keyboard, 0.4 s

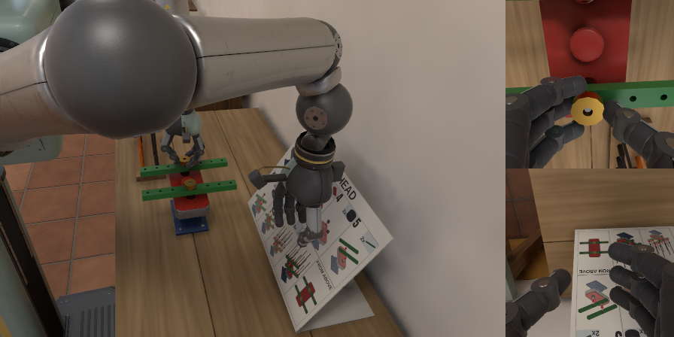R 113 459 460, -1 100 1, -30 -1 95, 34, tips 0 -26 145, 23 25 147, 0 26 147, -23 25 147. L -142 579 818, -1 100 0, -98 -1 -18, 23, tips 0 19 145, 23 -12 144, 0 -21 147, -23 -11 144. Base. Camera 746, 4 59 81, 100 -8 0

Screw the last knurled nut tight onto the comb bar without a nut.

L> q2 x2 thumb 0 11 4 middle 0 -12 4
